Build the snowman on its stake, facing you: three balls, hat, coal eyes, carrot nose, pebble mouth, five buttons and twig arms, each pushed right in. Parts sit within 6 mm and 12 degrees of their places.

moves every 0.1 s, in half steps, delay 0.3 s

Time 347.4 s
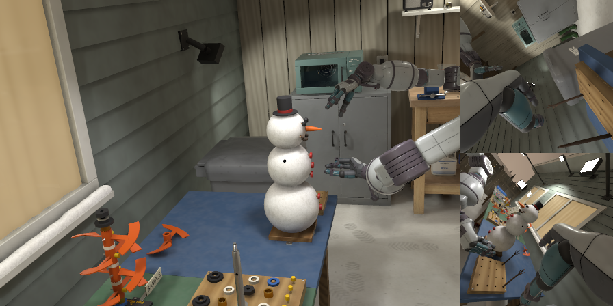C519 R605641784446583483445450433084t522487652i522628653m509554593e756627814 L586691737404507528473515405013t521465653i523418655m508446593e616637595

L411514570491502475500e495470564
L398522550492502479500e499478554
L409526529495502485500e501492540
L428522518e504502528
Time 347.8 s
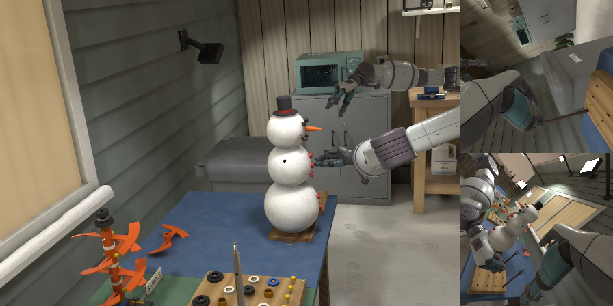C519 R605641784446583483445450433084t522487652i522628653m509554593e756627815 L575691757407524528474513404013t521465653i523418655m508446593e615631612

L454514511
L470510505
L484504502
L493504502
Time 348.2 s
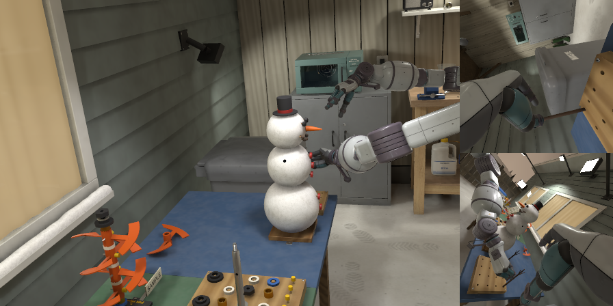C519 R605641784446583483445450433084t522487652i522628653m509554593e756627815 L560696762409531528475513404013t521465653i523418655m508446593e615631619

hold
hold
hold
hold
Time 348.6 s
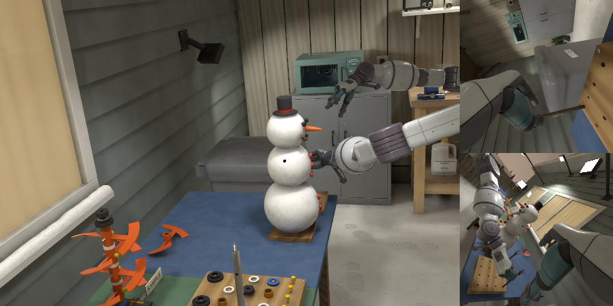C519 R605641784446583483445450433084t522487652i522628653m509554593e756627815 L558697762409531528474513404013t521465653i523418655m508446593e616632620

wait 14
L480502503
L462504508
L454504511
L458502513e506502522
L462498511
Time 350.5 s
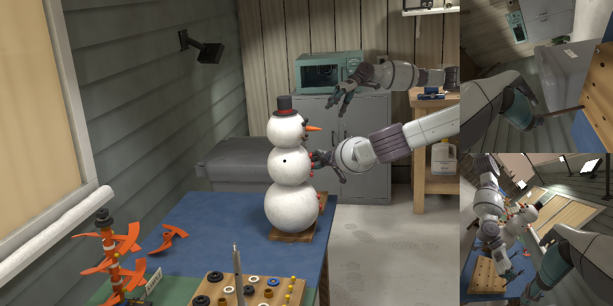C519 R605641784446583483445450433084t522487652i522628653m509554593e756627815 L556697763409531528475513404013t521465653i523418655m508446593e617632621

L466496512
L480502506
hold
hold
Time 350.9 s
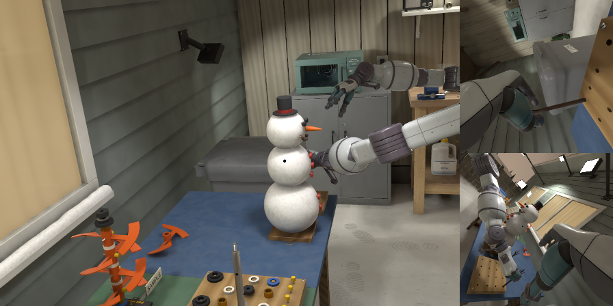C519 R605641784446583483445450433084t522487652i522628653m509554593e756627815 L547697765409531528474513404013t521465653i523418655m508446593e618633626

L500498500t500497500i500502500
Lt500494500i500505500
Lt500494500
Lt500495500i500505500
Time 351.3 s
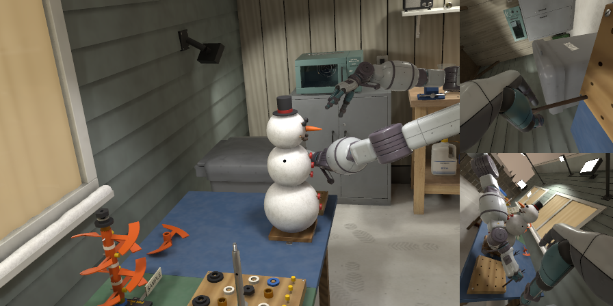C519 R605641784446583483445450433084t522487652i522628653m509554593e756627814 L545698766409531528474513404013t521465653i523418655m508446593e618634626

Lt500495500i501505500
Lt500495500i501505500
Lt500495500i501505500
Lt500495500i501505500
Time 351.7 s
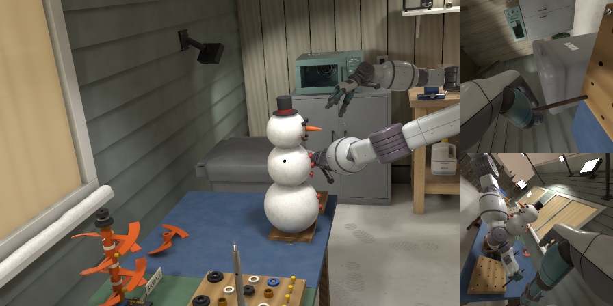C519 R605641784446583483445450433084t522487652i522628653m509554593e756627815 L545697766409531528474513404004t522459653i524424655m508446593e618634626

Lt499495500i500505500
Lt500499500i500501500
Lt500496498i500504498m500500499
Lt501493497i501507497m500500496
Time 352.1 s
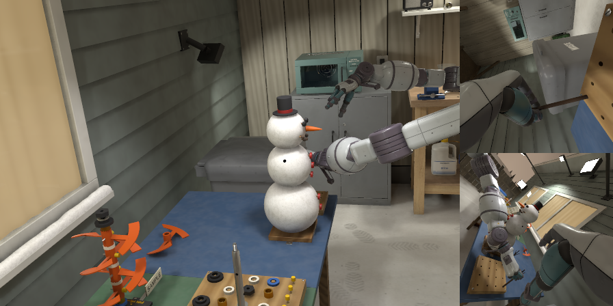C519 R605641784446583483445450433084t522487652i522628653m509554593e756627814 L545697766409531528474513404000t522454654i525429655m508446593e618634626

Lt501491497i501509497
L501492499t501494498i501505498m500500496
L501482499501500501500m501500496
L501462499m501500496
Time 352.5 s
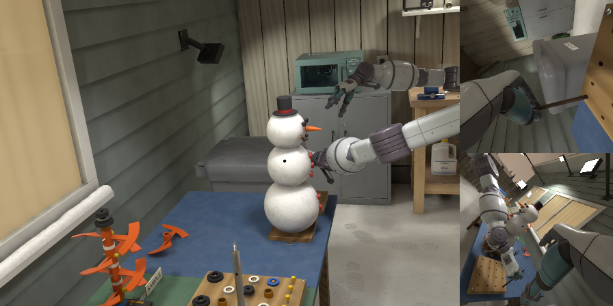C519 R605641784446583483445450433084t522487652i522628653m509554593e756627814 L545697766409531528474513404000t521453653i524431655m508446591e618634626

L503446497m500500496e481454488
L513428493501498499500e473432480
L528422485501496496500i500505499m500500496
L560438469503490491500t502494498i501506498m500500496
